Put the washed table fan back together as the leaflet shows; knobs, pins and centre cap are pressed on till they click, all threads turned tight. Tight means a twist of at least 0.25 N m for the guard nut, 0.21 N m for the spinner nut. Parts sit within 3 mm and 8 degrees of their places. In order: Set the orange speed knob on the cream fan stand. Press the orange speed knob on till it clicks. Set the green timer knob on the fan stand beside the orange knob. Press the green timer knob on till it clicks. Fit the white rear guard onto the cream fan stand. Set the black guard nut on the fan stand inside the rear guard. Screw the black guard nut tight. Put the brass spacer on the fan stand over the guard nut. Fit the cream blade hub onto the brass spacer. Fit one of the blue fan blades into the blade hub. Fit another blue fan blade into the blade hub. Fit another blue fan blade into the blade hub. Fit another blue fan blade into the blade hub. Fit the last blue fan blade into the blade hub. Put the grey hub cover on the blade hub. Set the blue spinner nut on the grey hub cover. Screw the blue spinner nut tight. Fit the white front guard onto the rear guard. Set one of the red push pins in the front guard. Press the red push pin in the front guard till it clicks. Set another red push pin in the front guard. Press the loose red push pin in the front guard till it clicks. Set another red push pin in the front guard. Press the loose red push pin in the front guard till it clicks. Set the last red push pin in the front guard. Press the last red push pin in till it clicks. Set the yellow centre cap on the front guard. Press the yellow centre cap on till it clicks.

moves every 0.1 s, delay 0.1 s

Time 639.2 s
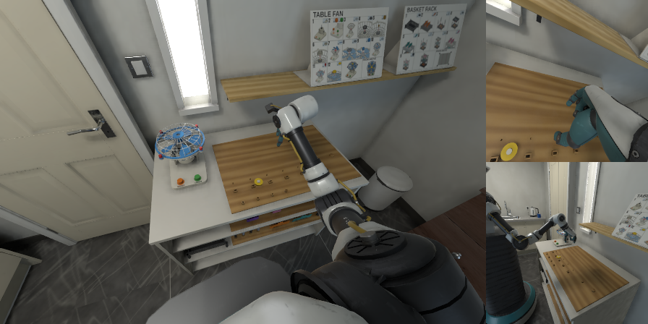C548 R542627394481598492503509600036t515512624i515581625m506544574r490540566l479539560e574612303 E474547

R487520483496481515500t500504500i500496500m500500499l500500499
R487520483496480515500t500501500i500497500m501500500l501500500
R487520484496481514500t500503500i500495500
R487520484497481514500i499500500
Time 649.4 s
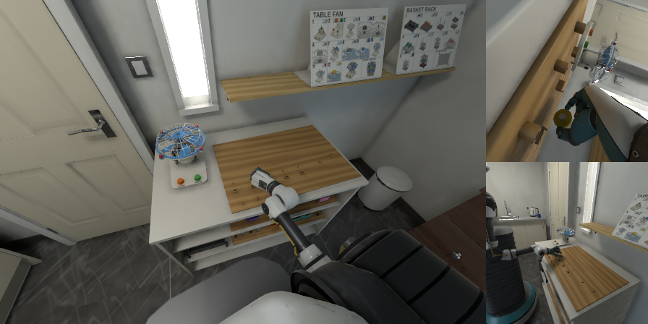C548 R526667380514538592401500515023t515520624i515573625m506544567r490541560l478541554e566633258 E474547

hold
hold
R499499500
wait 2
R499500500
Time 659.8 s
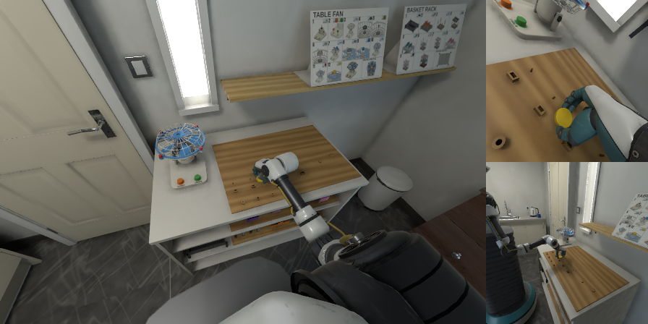C548 R526672377499600500441500580035t515521624i524571625m506571625r490540561l479539555e564628282 E474547

R500493499
R500485499r500501497l500501498
R500473499
R499462500
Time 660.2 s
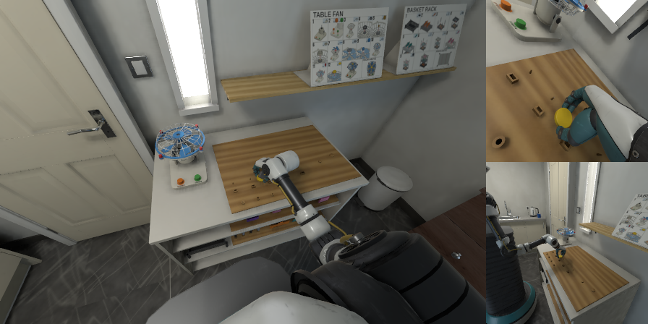C548 R527668377499600500441500580035t515521624i524571625m506571625r490541558l479540552e566628283 E474547

R496454503r499501499l500501499
R493450510
R488451516500501500500
R485452520r500501499l500501499
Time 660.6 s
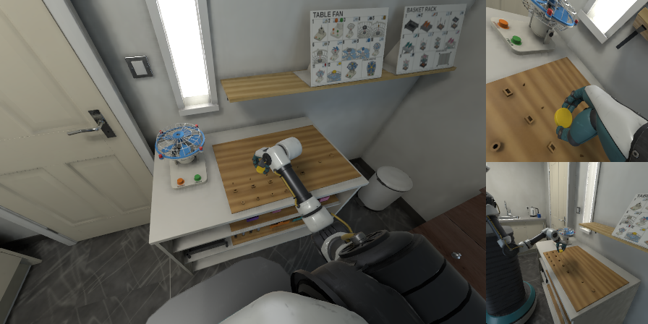C548 R525653379499600500441499581035t515521624i524571625m506571625r490541557l479541551e567625287 E474547

R483453521500502500500
R483453521
R483452520
R483451518500501500500
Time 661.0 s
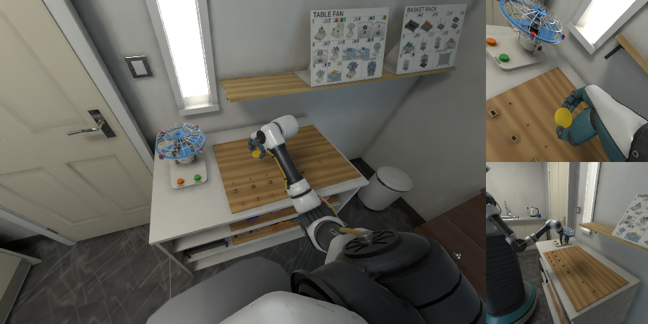C548 R518634388499600500442500582035t515521624i524571625m506571625r490542556l478542551e556620301 E474547

R484454515
R486460511500502500500
R490470507
hold
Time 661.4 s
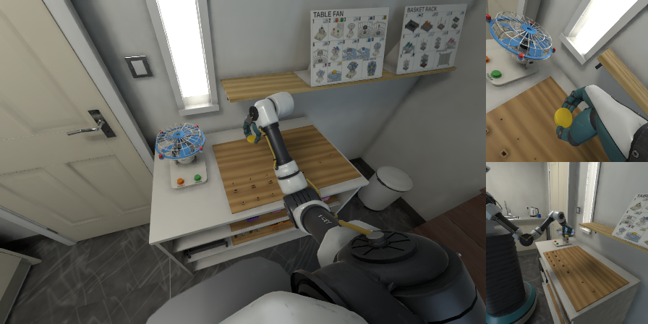C549 R514620393499600500444500583035t515521624i524571625m506571625r490542556l478542551e548615309 E474547

hold
R500498499
hold
B500501501
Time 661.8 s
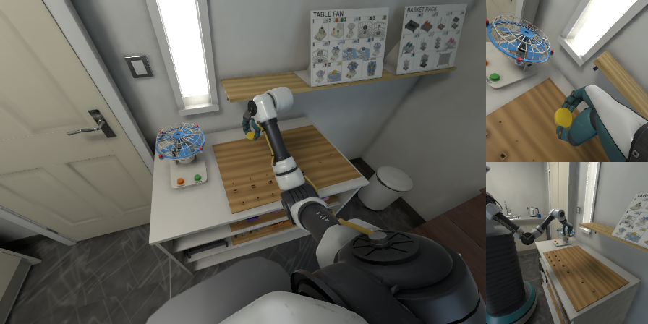C549 R513618394499600500444500583035t515521624i524571625m506571625r490542556l478542551e546613311 E474547

B504505510
B511513527
B518523546
B523530558
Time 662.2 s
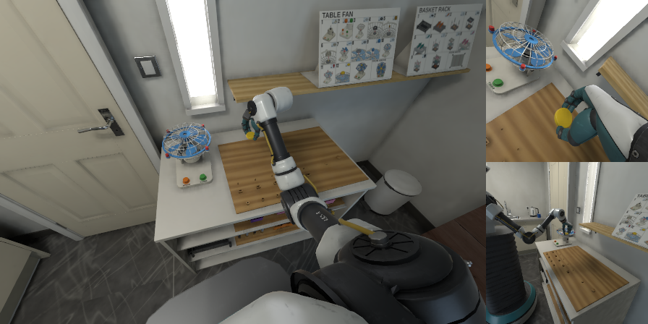C548 R512618394499600500444499583035t515521624i524571625m506571625r490542556l478542551e542613311 E474547

B526533564
B524531560
B520526550
B512516532
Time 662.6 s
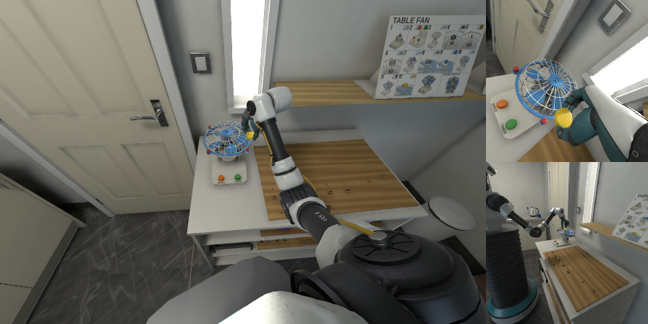C549 R514618393500600500444500583035t515521624i524571625m506571625r490542556l478542551e548613309 E474547

hold
hold
hold
hold
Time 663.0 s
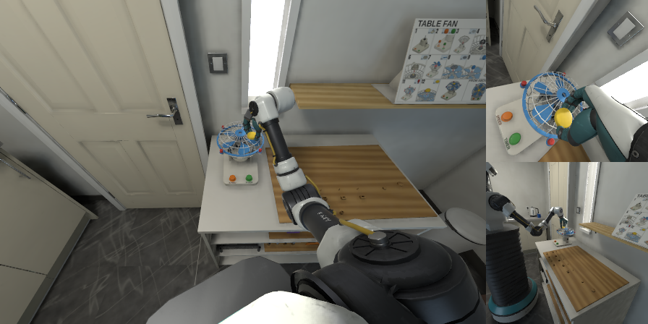C548 R514618393499600500444499583035t515521624i524571625m506571625r490542556l478542551e546613311 E474547

hold
hold
R497498498t500514497r500501500
hold
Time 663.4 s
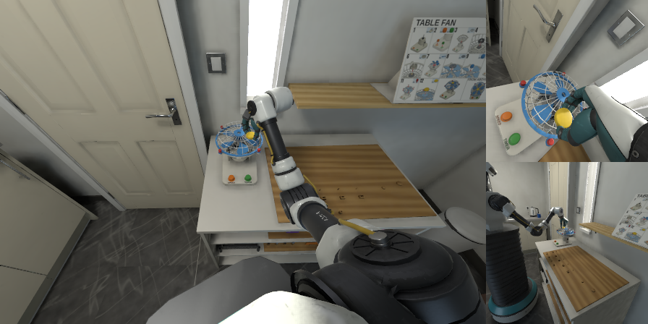C549 R513618394499600500444500583035t515521624i524571625m506571625r490542556l478542551e546613311 E474547

hold
hold
hold
R491498508
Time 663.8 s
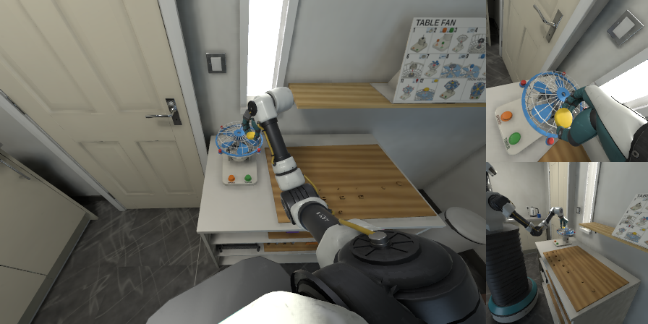C549 R513618394499600500444500583035t515521624i524571625m506571625r490543556l478542551e546613311 E474547

R483498518500499500500
R475498529500498500500
R473498532500497500500
R475497531
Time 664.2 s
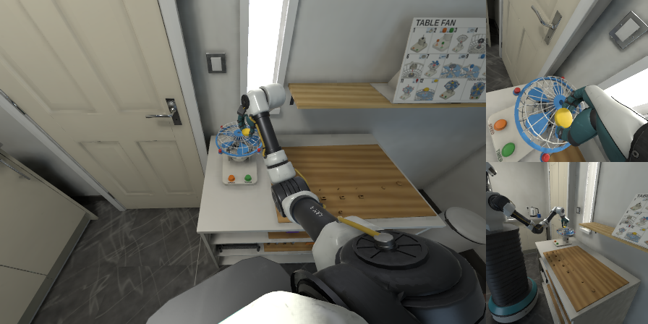C549 R506618403499600499442500582035t515521624i524571625m506571625r490543556l478542551e536607316 E474547

R479497525501498500500
R487497514
hold
hold
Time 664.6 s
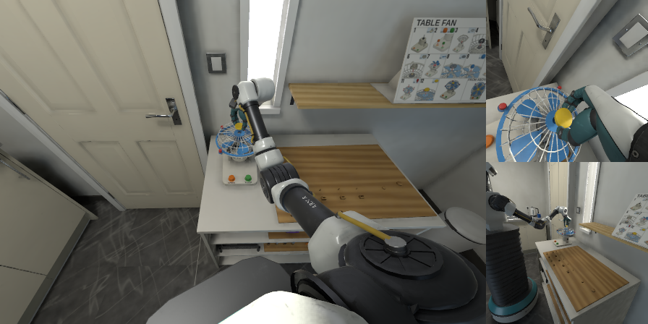C549 R500618409499600499441500580035t515521624i524571625m506571625r490543556l478542551e530601320 E474547

hold
hold
R499506498
R498512497
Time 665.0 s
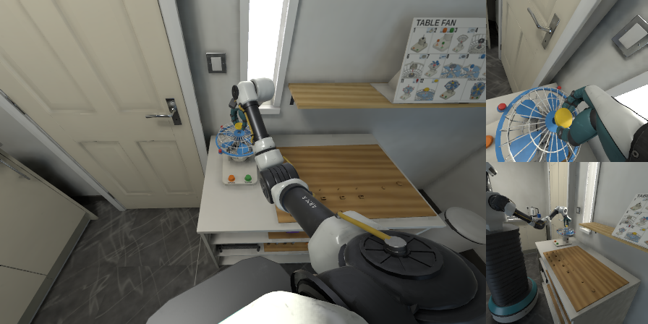C549 R500618410499600500441499581035t515521624i524571625m506571625r490543556l478542551e530601320 E474547

R499516496
R499512496
R500509497
R499506498
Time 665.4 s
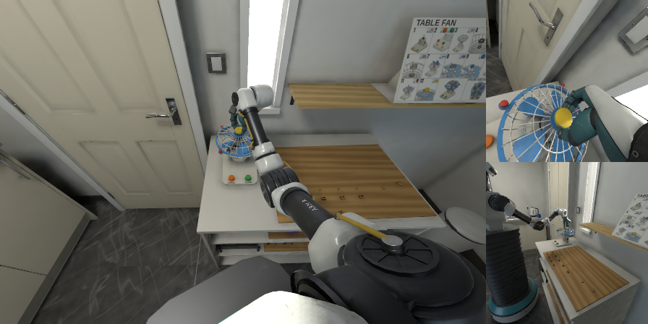C549 R500623409499600500441500581035t515521624i524571625m506571625r490543556l478542551e530603318 E474547

hold
hold
hold
Rt501507499i499496500m500497500
Rt501500500i500500501m500499500
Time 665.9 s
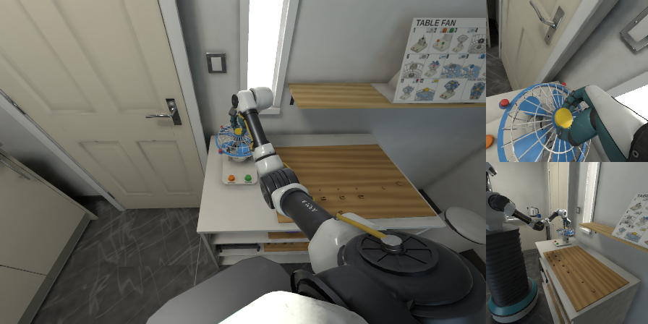C548 R500625409499600500441499581035t515521624i524571625m506571625r490543556l478542551e530604318 E474547

Rt500498500i500502500m500502500
Rt500497500i500503500m500503500
hold
R500500498i500502500m500502500
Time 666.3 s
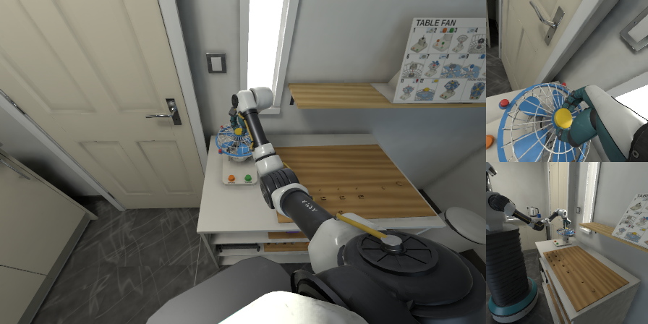C549 R500625409499600500441499581040t515518624i524573625m506573625r490543556l478542551e530604318 E474547

Rt500501500i500502500m500502500
Rt500501500i500502500
R500496499i500502500
R500489499i500502500m500501500
R500485499t500505500i500496500m500496500r500497510l501497509
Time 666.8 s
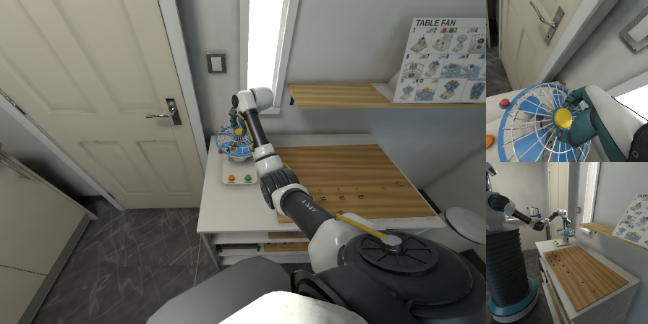C548 R500625409499600500441499581042t515518624i524574625m506574625r490543556l478542551e531604318 E474547

Ri500496500
Rt500505500i500496500
Rt500504500i500496500m500496500
Rt500503500i500496500
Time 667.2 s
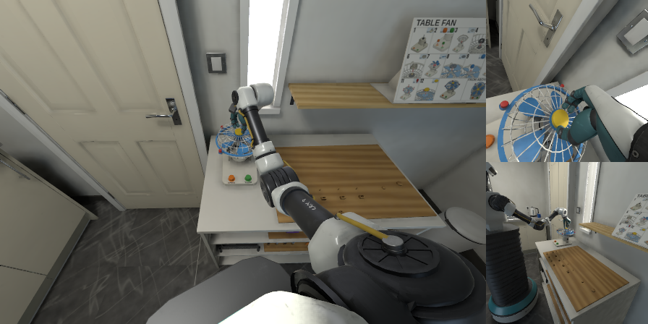C549 R500621409499600500441500581033t515523624i524571625m506570625r490540566l479539559e530603318 E474547

Rt500503500i500496500m500496500
Rt500504500i500496500m500496500
Ri500496500m500496500
Rt500504500i500496500m500496500
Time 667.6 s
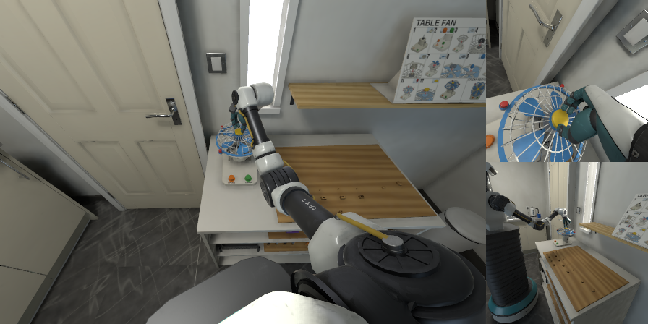C549 R500621409499600500441500581025t515526624i524566625m506566625r490540566l479539560e530603318 E474547

Rt500504500i500496500m500496500
Rt500504500i500496500m500496500
Rt500504500i500496500m500496500
Rt500504500i500496500m500496500
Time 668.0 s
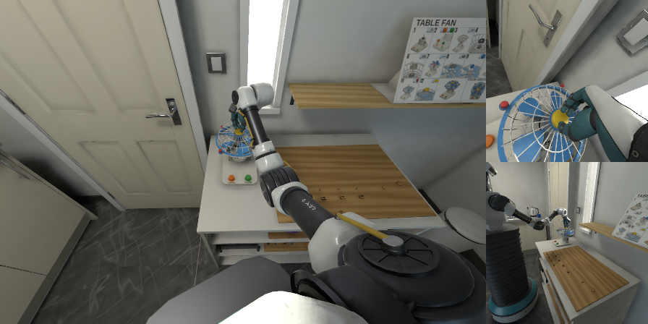C549 R500621409499600500441499581015t515531624i524561625m506561625r490540566l479539560e530603318 E474547

Rt500504500i500495500m500496500
Rt500504500i500495500m500496500
Rt500504500i500495500m500496500
Rt500504500i500495500m500496500
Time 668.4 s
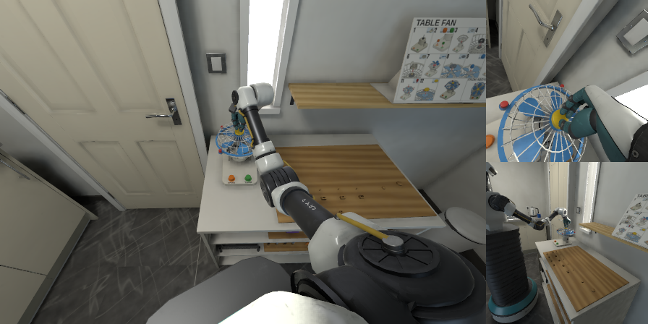C549 R500621409499600500441499581006t515535624i524556625m506556625r490540566l479539560e530603318 E474547

Rt500504500i500496500m500496500
Rt499504500m500497500
Rt499504500m500498500
R499500499t500503499i499497499
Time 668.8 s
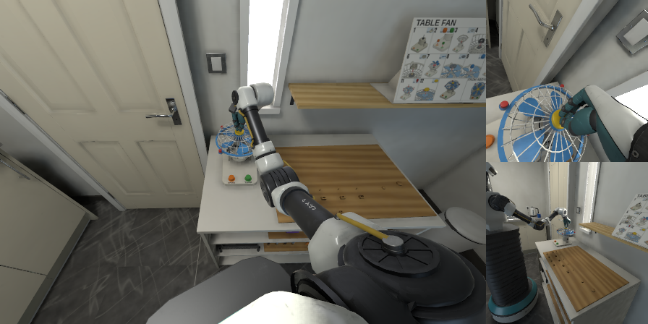C549 R500621409499600500441499581000t515540624i524551626m506551625r490540566l479539560e530603318 E474547

R499503499t501509497i499495498m500496498r500501498l500501498
R499507499t502514495i498493497m500493497r500500497l500500497
R500509498t501512496m500494498r500500497l501500497
R500512498t501513495m499494497r500500497l501500497
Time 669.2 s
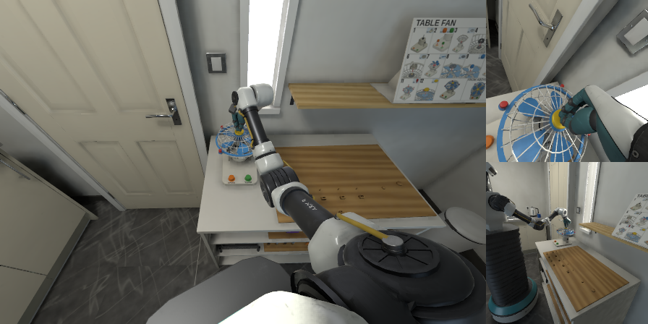C548 R500622409499600501441499581000t515542624i523549625m507550625r490540564l479539557e530603319 E474547

R500516499i498494498r500500497
R500517499499500499500r500500497l500500498
Rr500500497l500500498
Rl500500498
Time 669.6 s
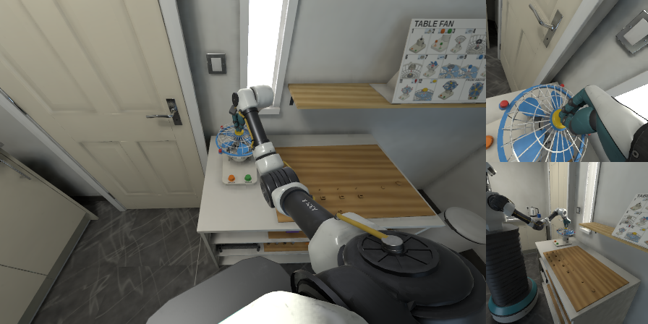C548 R500622410499600502441498581000t515543624i523549625m506549624r490540560l479539555e530604320 E474547

Rr500501497l500501498
hold
R499515500l500501499
R499507500
R499497499m500496498r499501499l500501499
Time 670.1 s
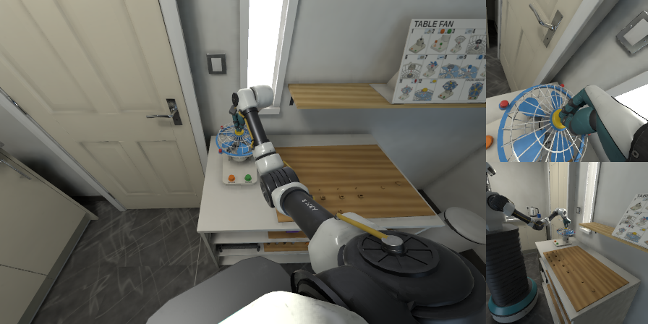C548 R500622410499600502441498581000t515543624i523549625m506549624r490541557l479540552e530603320 E474547

R500485494t501500499i501505500m501506500r500500501l500500501
R500471487t500479502i502522502m501526502r500499504l501498503
R500459479t500464501i501536501m501537501r500499508l500499505
R500456475t500465501i501532500m500531501l500499504
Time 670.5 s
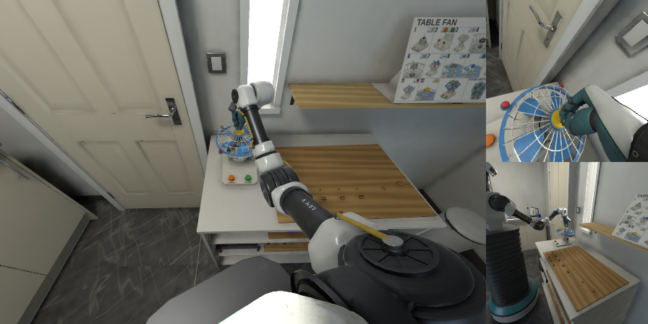C549 R500617406500600500441500581015t515533625i525562627m507564626r490540560l479540554e530603317 E474547

R500461477i499520498m499518499r500500505
R500468483m499506499l500500502
R500480490
Rl501500502
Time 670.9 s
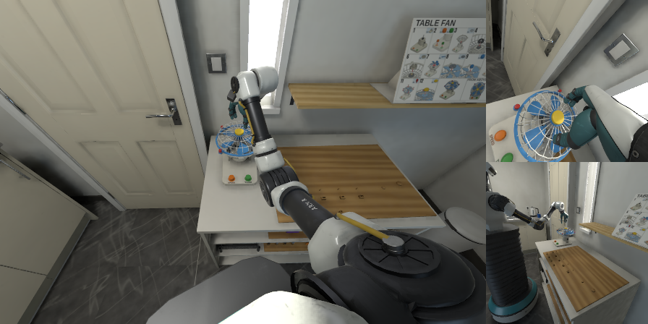C548 R501603399500600501441499581069t515505625i524589625m506589625r490540566l478539557e530602319 E474547

hold
hold
R499498498l500500501
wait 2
R498498498
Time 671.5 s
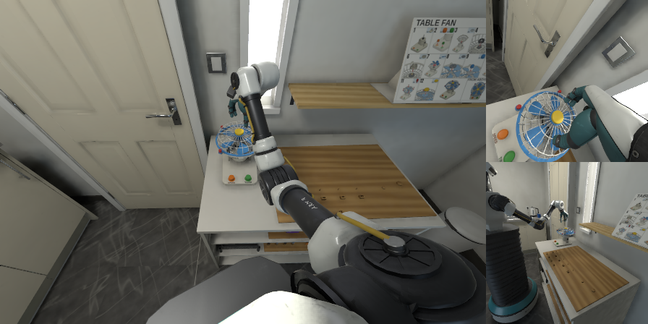C549 R501602399500600500441500581070t515504625i524589625m506589625r490540566l479539560e530602319 E474547

hold
hold
hold
R500498498
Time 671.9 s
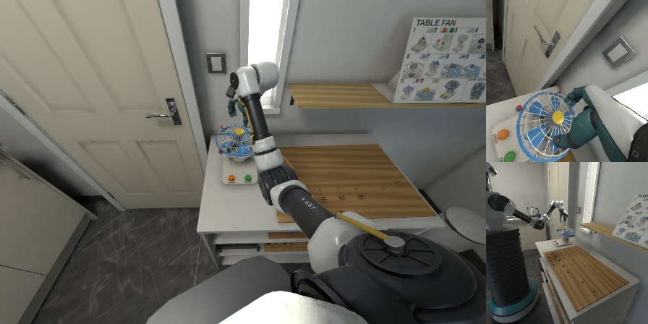C549 R500602399500600500441500581070t515504625i524589625m506589625r490540566l479539560e529602319 E474547

hold
hold
hold
hold
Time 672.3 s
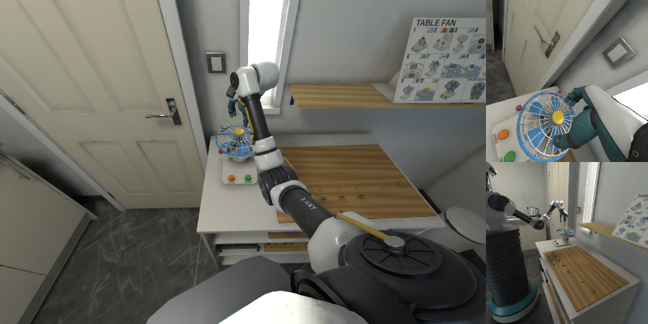C549 R500602398500600500441500581070t515504625i524589625m506589625r490540566l479539560e529602319 E474547

hold
hold
hold
hold
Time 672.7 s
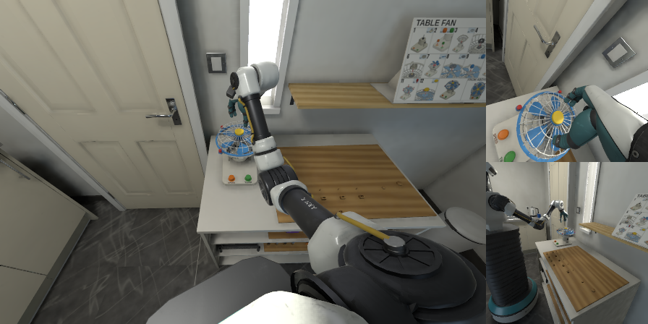C549 R500602398500600500441500581070t515504625i524589625m506589625r490540566l479539560e529602319 E474547

done
